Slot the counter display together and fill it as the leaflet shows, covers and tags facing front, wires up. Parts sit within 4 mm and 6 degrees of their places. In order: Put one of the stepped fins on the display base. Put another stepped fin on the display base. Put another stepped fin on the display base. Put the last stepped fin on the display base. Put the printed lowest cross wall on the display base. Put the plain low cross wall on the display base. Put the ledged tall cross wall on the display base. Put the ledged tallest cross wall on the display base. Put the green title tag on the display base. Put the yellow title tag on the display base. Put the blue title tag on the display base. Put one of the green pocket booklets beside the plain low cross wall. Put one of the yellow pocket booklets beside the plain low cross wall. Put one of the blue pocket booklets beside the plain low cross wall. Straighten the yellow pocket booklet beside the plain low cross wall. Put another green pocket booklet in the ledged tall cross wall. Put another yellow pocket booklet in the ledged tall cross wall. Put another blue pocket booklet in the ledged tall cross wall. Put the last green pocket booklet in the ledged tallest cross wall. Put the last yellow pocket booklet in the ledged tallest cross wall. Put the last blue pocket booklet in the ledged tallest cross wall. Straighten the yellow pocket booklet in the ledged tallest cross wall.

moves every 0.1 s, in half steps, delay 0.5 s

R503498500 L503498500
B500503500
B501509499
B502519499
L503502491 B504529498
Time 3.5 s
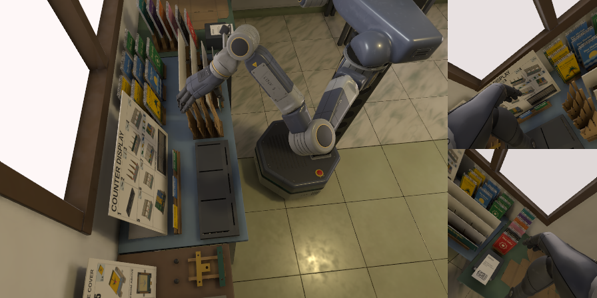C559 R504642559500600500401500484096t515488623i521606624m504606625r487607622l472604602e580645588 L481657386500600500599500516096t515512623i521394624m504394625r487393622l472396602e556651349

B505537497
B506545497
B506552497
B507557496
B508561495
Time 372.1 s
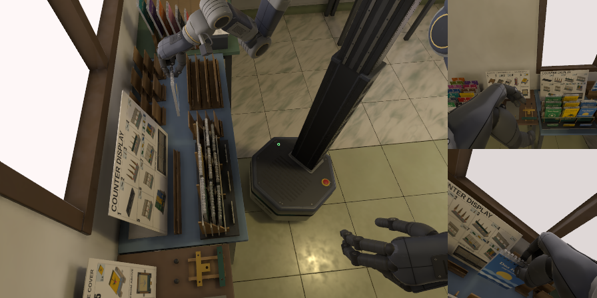C559 R458650407484599499402484490000t515536624i516555626m506545563r490542556l478541551e525659455 L557613280471583548591509540056t515489624i524418625m506417625r490460566l478461560e640619310

R526530464500502492500
R511530486500502494500
R504516498500502497500
hold
hold
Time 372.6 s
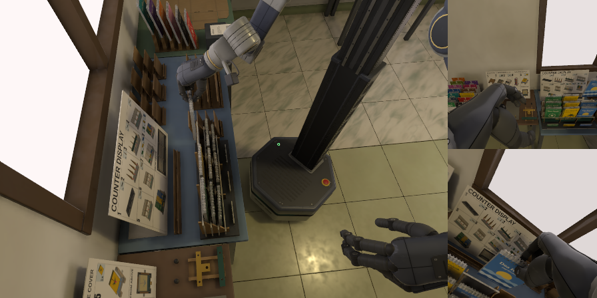C559 R474651382485599499402484490000t515536624i516555626m506545563r490542556l478541551e518656445 L557614280471583548591509540056t515489624i524418625m506417625r490460566l478461560e640619310

hold
hold
hold
R499498504
hold
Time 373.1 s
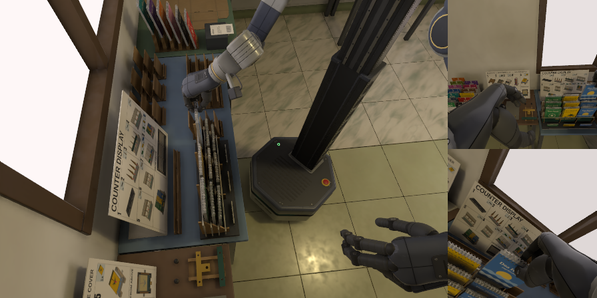C559 R477656378488599499401488492000t515536624i516555626m506545563r490542556l478541551e518656443 L557613280471583548591509540056t515489624i524418625m506417625r490460566l478461560e640619310

hold
hold
Rt503513496l501499502
hold
hold
Rl501500502
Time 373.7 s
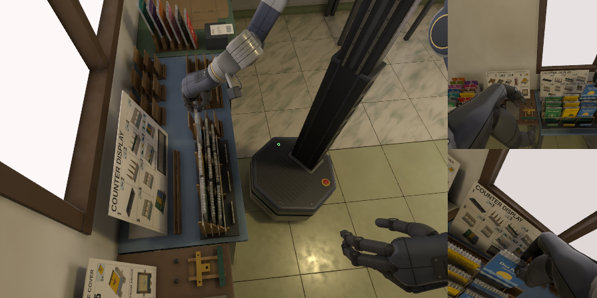C559 R477656378488599499401488492000t515536624i516555626m506545563r490542556l478541551e518656443 L557613280471583548591509540056t515489624i524418625m506417625r490460566l478461560e640619310

hold
Rr500501499l501499502
hold
hold
hold
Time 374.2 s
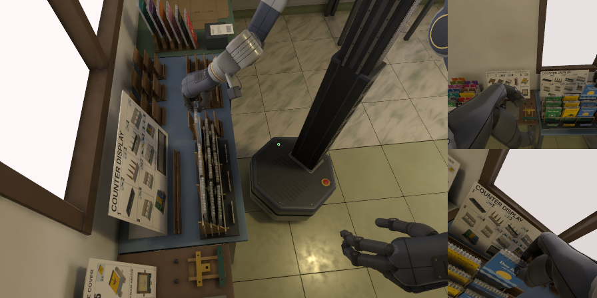C559 R477656378488599499401488492000t515536624i516555626m506545563r490543556l479540552e518656443 L557614280471583548591509540056t515489624i524418625m506417625r490460566l478461560e640619310

R502506504501498499500
R504512504501496499500
R504516504
R502520504
R497528503
R493538502
R493550502
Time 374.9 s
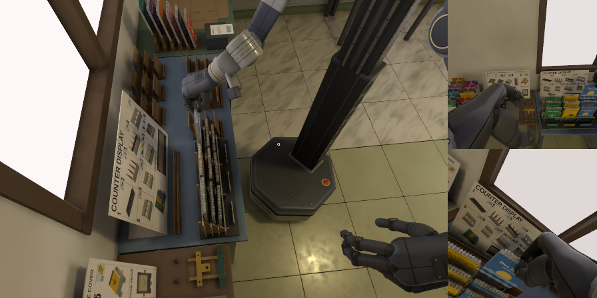C559 R477657378489599500401489492000t515536624i516555626m506545563r490543556l479539554e519656443 L557614280471583548591509540056t515489624i524418625m506417625r490460566l478461560e640619310

R499558504
R502562504500500500500
R503558503
R503542503
R500524503
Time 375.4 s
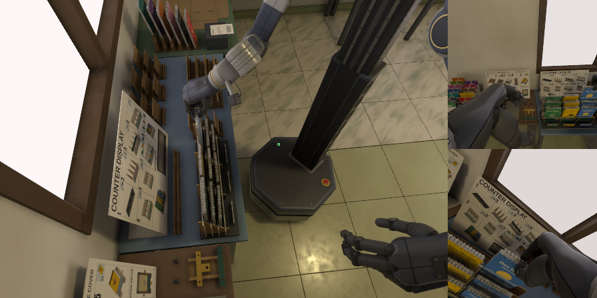C559 R477663378489599500401489490000t515536624i516555626m506545563r490543556l479539554e523658446 L557613280471583548591509540056t515489624i524418625m506417625r490460566l478461560e640619310

hold
hold
R502500504
hold
Rt502510497i502490497l500499501
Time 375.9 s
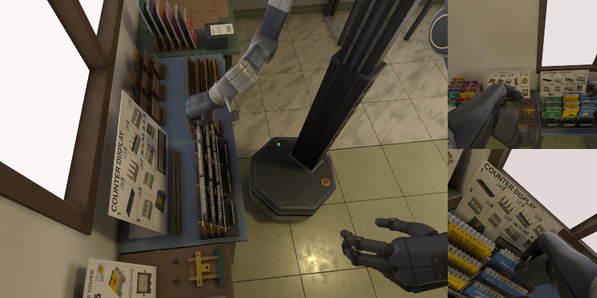C559 R476680378489599500401489490000t516536624i516555626m506545563r490543556l479539554e533661450 L557613280471583548591509540056t515489624i524418625m506417625r490460566l478461560e640619310

Rt501503499i501497499
Rt500499500i500501500l500501500
Rt500498500i499502500l500501499
Rt500497500i499503500
Rt500496500i499504500
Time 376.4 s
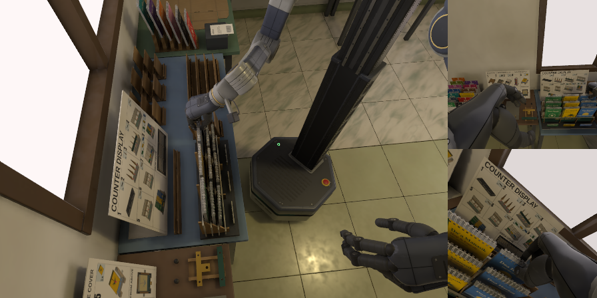C559 R476681378489599500401489490000t516536624i516555626m506545563r490543556l479539554e534661450 L557614280471583548591509540056t515489624i524418625m506417625r490460566l478461560e640619310

Rt500494500i499508500m500498503r500500503l501500502
Rt499497500m500497505r500499505l500500503
Rt500499500m500500506r500497507l500500503
Rm500500504r500499504l500500503
R500496503
R500476503i500499499m500500502r500500502
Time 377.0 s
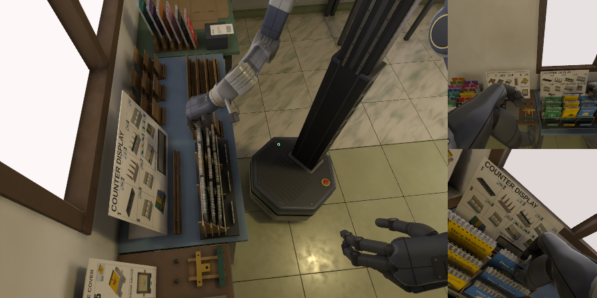C559 R476681378489599500401489490005t516532624i516558626m506545563r490544555l478540554e534661450 L557614280471583548591509540056t515489624i524418625m506417625r490460566l478461560e640619310

R500452503m500500502l501500501e466490489
R506428503m500500502r500500502e453486483
R514416505m500500502r500500502e451484476
R540424508m500500502e467488477
R564442509m500500502r500499501e484492479
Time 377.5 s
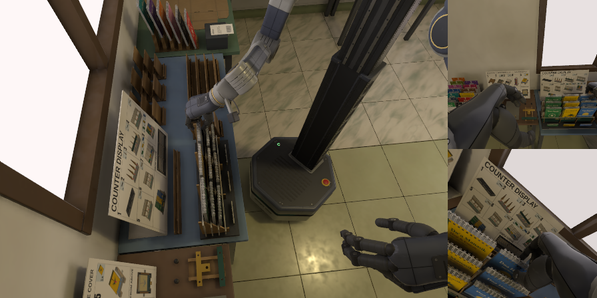C559 R476680378489599500401489490010t515529624i515565626m506543569r490542562l478539559e533661450 L557614280471583548591509540056t515489624i524418625m506417625r490460566l478461560e640619310

R568462510m500501502e494496483
R561476509
R554482507e515504481
R548484505e548512474
R543486505e567514473
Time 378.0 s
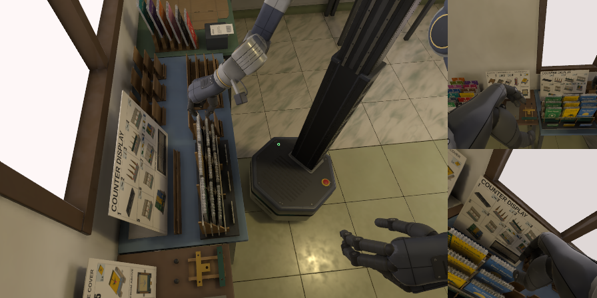C559 R482661379489599500401489490010t515529624i515565625m507543572r490541565l479539559e524658446 L557614280471583548591509540056t515489624i524418625m506417625r490460566l478461560e640619310

R538488506e567512479
R537488508e562508482
R537488508e559506485
R537488508e558502486
R537490508e558500486
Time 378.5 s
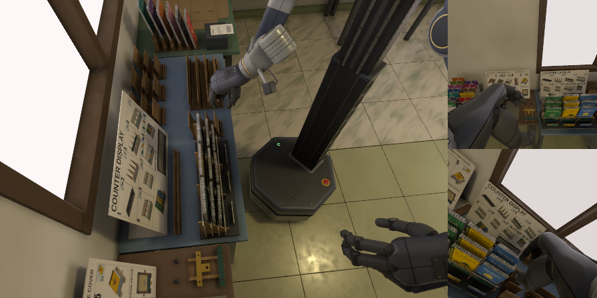C559 R498655380489599500401489490010t515529624i515565625m507544574r490541566l479539559e529659441 L557613280471583548591509540056t515489624i524418625m506417625r490460566l478461560e640619310

R530492506e546498489
R517496505
R506498503
hold
hold
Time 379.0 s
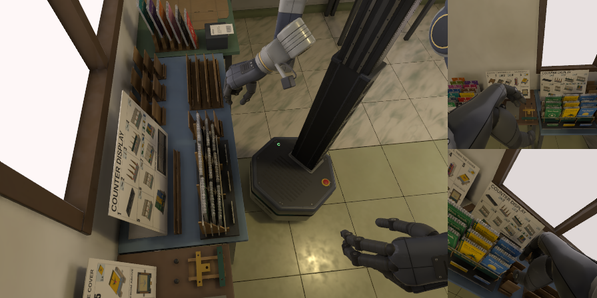C559 R508652381489599500401489490010t515529624i515565625m507544574r490541566l479539559e546661436 L557613280471583548591509540056t515489624i524418625m506417625r490460566l478461560e640619310

R484506488
R467514468499500501500
R452520452
R441524440499498504500
R438526435
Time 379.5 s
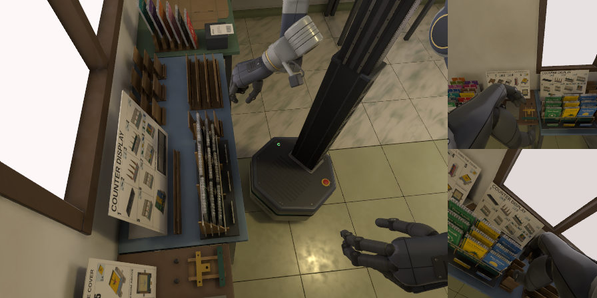C559 R511651382489599500401489490010t515529624i515565625m507544574r490541566l479539559e552661435 L557614280471583548591509540056t515489624i524418625m506417625r490460566l478461560e640619310

R438528435497500503500
R436528436496500504500
R436528436
R442530442497498506500
R451536450
